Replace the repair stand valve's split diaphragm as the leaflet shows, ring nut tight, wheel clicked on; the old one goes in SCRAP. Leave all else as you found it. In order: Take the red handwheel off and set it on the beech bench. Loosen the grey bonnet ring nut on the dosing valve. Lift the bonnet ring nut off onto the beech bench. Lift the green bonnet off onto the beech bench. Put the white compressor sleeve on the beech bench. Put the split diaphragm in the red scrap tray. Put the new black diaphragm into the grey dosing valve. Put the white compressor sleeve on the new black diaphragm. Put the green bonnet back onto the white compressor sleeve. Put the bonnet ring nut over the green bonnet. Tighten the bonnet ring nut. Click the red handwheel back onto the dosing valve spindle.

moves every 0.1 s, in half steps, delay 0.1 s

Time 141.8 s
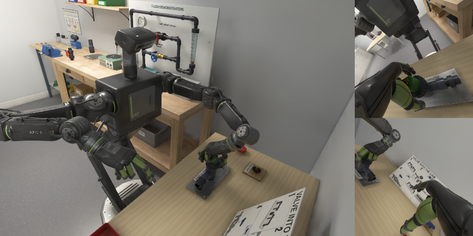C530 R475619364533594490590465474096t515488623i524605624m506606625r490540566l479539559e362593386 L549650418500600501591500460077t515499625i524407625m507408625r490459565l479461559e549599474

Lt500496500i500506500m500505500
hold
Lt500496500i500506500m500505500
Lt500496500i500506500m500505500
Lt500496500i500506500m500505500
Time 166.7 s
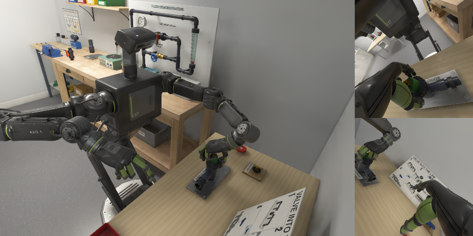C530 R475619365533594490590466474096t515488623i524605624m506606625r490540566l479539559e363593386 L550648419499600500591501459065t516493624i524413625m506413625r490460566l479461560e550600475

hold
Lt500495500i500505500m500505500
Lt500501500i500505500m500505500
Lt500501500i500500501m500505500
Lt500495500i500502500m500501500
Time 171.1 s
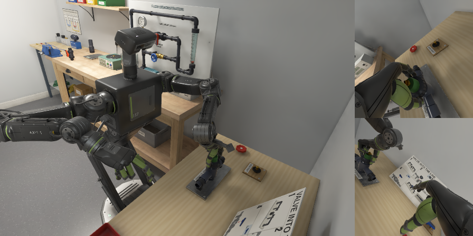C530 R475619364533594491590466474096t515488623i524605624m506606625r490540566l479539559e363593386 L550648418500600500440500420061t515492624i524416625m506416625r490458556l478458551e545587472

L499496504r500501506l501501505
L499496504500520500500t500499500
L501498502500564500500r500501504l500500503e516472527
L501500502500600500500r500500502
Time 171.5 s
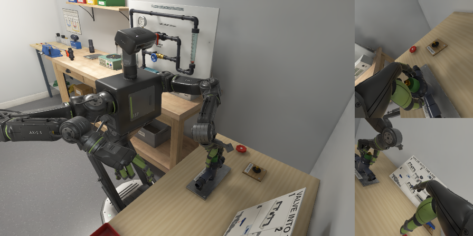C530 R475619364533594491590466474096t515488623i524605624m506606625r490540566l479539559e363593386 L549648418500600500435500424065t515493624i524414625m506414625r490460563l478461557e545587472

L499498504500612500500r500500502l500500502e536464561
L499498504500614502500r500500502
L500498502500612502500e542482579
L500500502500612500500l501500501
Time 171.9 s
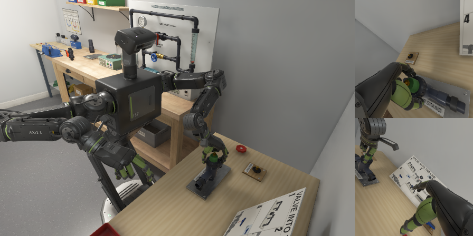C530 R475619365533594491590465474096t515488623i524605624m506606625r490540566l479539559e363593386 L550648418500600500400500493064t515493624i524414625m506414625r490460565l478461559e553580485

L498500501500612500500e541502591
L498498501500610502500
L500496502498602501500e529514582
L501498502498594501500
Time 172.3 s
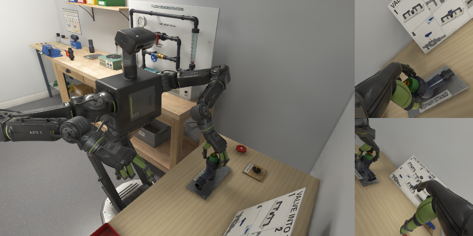C530 R475619364533594491590466474096t515488623i524605624m506606625r490540566l479539559e363593386 L549648418500600501429499570064t515493624i524414625m506414625r490460566l479461560e561580504

L501498502500584502500
L502498500500576502500
L502498500498570501500
L502496500498570501500
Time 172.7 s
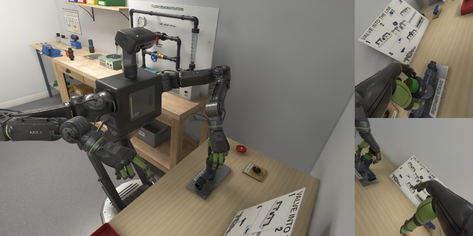C530 R475619364533594491590466474096t515488623i524605624m506606625r490540566l479539559e363593386 L549648418501600501486499599064t515493624i524414625m506414625r490460566l479461560e565584514

L501496502500570502500e511570499
L500496502500572500500e508590485
Re500500500 L501498504500580500500e499600465
L501498504498592500500e489580439
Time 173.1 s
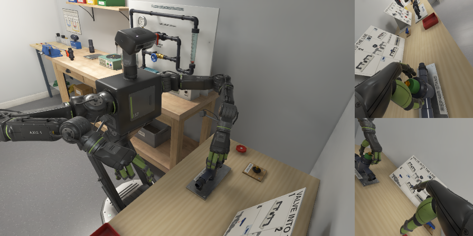C530 R475620364533594491590466474096t515488623i524605624m506606625r490540566l479539559e363593386 L549648418500600501537500593064t515493624i524414625m506414625r490460566l479461560e567598514

L499500504498582500500
L498498501498544500500
hold
hold
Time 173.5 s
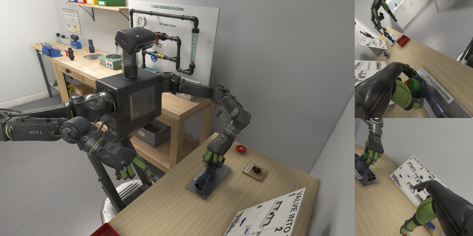C530 R475620364533594491590466474096t515488623i524605624m506606625r490540566l479539559e363593386 L549648418500600500579501561064t515493624i524414625m506414625r490460566l479461560e565608504

L501498504
Lt500499500i500505500m500505500
hold
Li500505500m500505500
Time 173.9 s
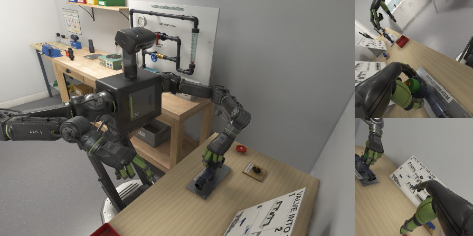C530 R475619365533594490590466474096t515488623i524605624m506606625r490540566l479539559e363593386 L549648418500600500579500561063t515493624i524415625m506415625r490460566l479461560e565608504

Li500505500m500505500
L499498504500502500500i500505500m500505500
Li500505500m500505500
Lt500495500i500501500m500501499
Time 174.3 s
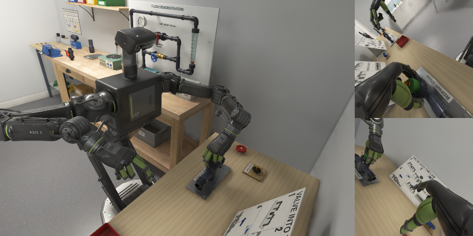C530 R475619364533594491590466474096t515488623i524605624m506606625r490540566l479539559e363593386 L549648418500600500579500561057t515492624i524421625m506421625r490460566l479461560e565608504

Lt501488500i500503500m500504499r500500498l500500498
Lt501481499i499506499m500506498r500500497
Lt501481498i499508499m500508498l501500497
L500498502500480500500t501481498i499510499m500510498r500500497
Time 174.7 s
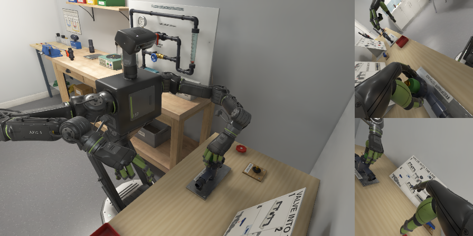C530 R475619364533594490590466474096t515488623i524605624m506606625r490540566l479539559e363593386 L549648418500600500579500561054t515490624i524421625m506421625r490460565l479461558e565608504

L500498502500442500500t501482498r500500497l501499497
L500498502500416500500e515468562
L501498502500412500500r500500497l500500498
L501498502500416500500r500500497l500500498
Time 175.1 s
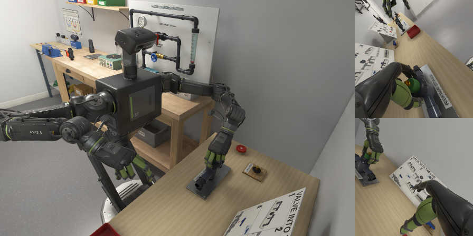C530 R475619365533594491590466474096t515488623i524605624m506606625r490540566l479539559e363593386 L550648418500600500552500585053t514490624i524422625m507421625r490460561l479460555e567605512

L500498502500420500500
L500498502500420500500t503482498r500499497l500499498e501502502
Re500496500 L500498502500420500500e498538485
L500498502500412500500e493550463
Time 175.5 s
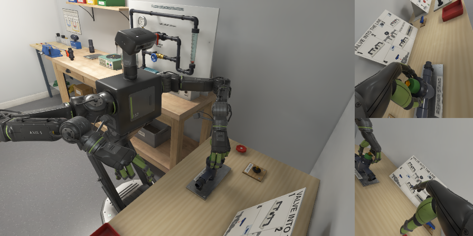C530 R475619364533594491590466474096t515488623i524605624m506606625r490540566l479539559e363593386 L550648418500600500494500600053t514489624i524422626m506421625r490460558l479460553e567601516

L499498504500398500500r500499499l500499499
L499494504500414498500
L498490501500456498500
L498490501r499499499
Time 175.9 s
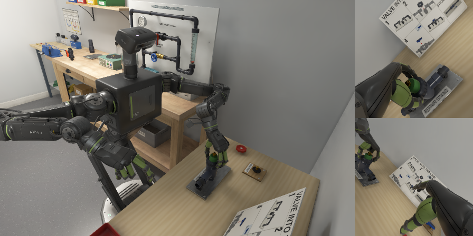C530 R475619364533594490590466474096t515488623i524605624m506606625r490540566l479539559e363593386 L550647418500600500434500575053t515489624i524422626m506421625r490459557l478458551e565607507

hold
hold
hold
hold
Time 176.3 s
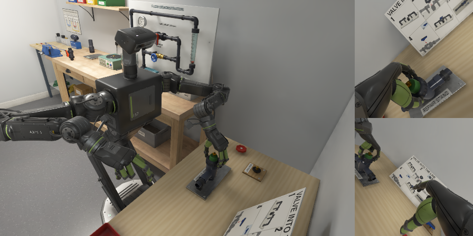C530 R475619365533594490590466474096t515488623i524605624m506606625r490540566l479539559e363593386 L550646418500600500430500571053t516490624i524422626m506422625r490458556l478458551e565606505

L499476504t501479497i499511498m500510497r500499500
L499452504
L500428506m500511498
L506418516500502500500m500510498
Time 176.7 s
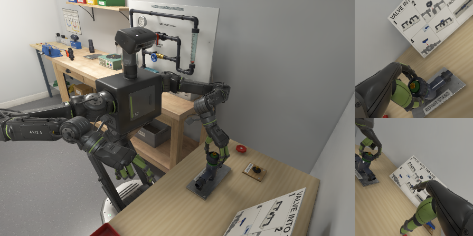C530 R475619364533594491590466474096t515488623i524605624m506606625r490540566l479539559e363593386 L550640418500600500430500571053t516490624i524422625m506422625r490457556l478458551e565604505

L519436546500506500500
L532468578500508500500
L540498595500510500500
L541516597500510500500
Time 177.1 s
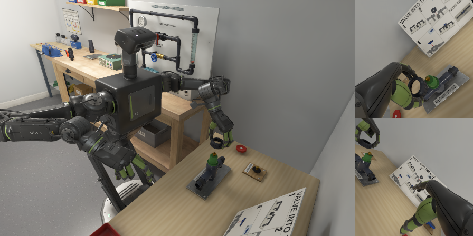C530 R475619364533594491590466474096t515488623i524605624m506606625r490540566l479539559e363593386 L555629429500600500433500574053t516490624i524422625m506422625r490457556l478458551e567599514

L539530592500510500500e498518613
L538536588500510500500
L536542587501510502500
L536542587501510502500
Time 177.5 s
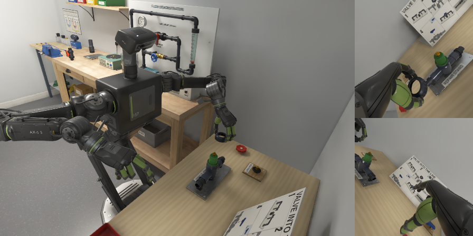C530 R475619365533594491590466474096t515488623i524605624m506606625r490540566l479539559e363593386 L563636449500600500439500579053t516490624i524422625m506422625r490457556l478458551e567603539

L538544588500510500500t500478497
L538544588500510500500
L538542588500510500500
L536544585500508500500
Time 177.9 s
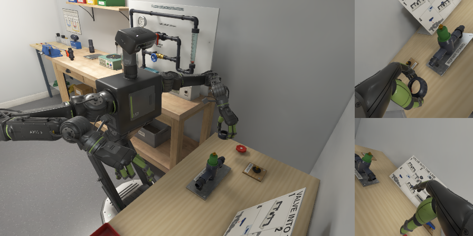C530 R475619365533594490590466474096t515488623i524605624m506606625r490540566l479539559e363593386 L572646468500600500446500584053t515490624i524422625m506422625r490457556l478458551e559607562

L532554578500508500500
L527564565500506500500
L517574539500504500500
L506576516
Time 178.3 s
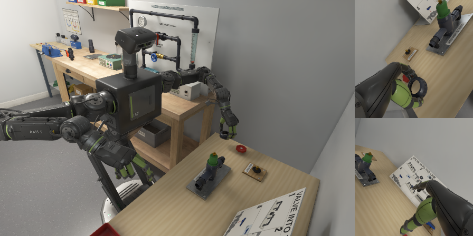C530 R475619365533594490590465474096t515488623i524605624m506606625r490540566l479539559e363593386 L578659484500600500450500587053t514490624i524422625m506422625r490457556l478458551e548606578

L501560502
L500540498
L500520500
L498504500
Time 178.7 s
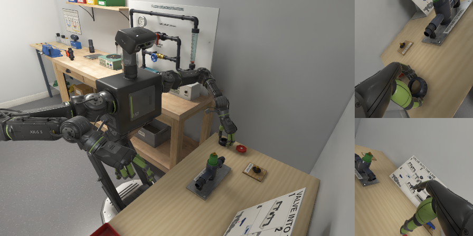C530 R475619365533594490590466474096t515488623i524605624m506606625r490540566l479539559e363593386 L579671485500600500451500587053t514490624i524422625m506422625r490457556l478458551e548607578

hold
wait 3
L500500498
L499500496
hold
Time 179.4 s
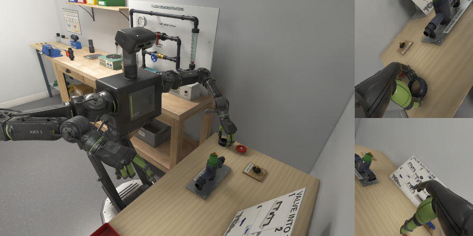C530 R475619365533594490590466474096t515488623i524605624m506606625r490540566l479539559e363593386 L578671485500600500451500587053t514490624i524422625m506422625r490457556l478458551e548608578

Lt503478497
hold
hold
Lt501489499i499505499m500505499
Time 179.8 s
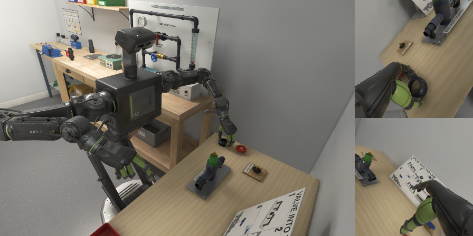C530 R475619365533594490590466474096t515488623i524605624m506606625r490540566l479539559e363593386 L578671484500600500451500587053t515490624i524422625m506422625r490457556l478458551e548608577

Lt499500500i500501500m500500501
Lt499502500i500498500m500498500
Lt499504500i500496500m500496500
Lt500507500i500490500m500490499r500501502l500501501
Lr500501504l500500503
Lt501501500m500494500l500501504
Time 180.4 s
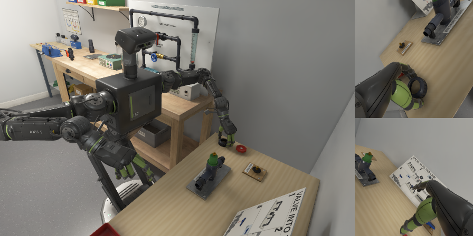C530 R475619365533594490590466474096t515488623i524605624m506606625r490540566l479539559e363593386 L578671484500600500451500587062t514494624i524417625m506417625r490458557l478458551e548608577

Lm500499500r500501506
L500486502r500501505l501502504
L500466502r500501505
L498444493t500499500r500500502l501501503
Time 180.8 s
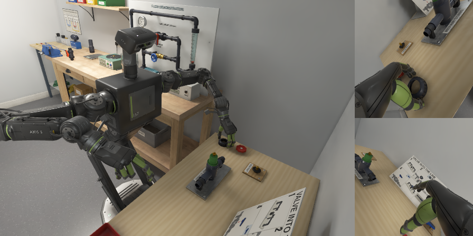C530 R475619365533594490590466474096t515488623i524605624m506606625r490540566l479539559e363593386 L578670484500600500451500587070t515496624i524411625m506411625r490459563l478460556e548608578

L492428482r500500502
L483426463r500500501l500500502
L472436441l500500501e536498455
L467444426
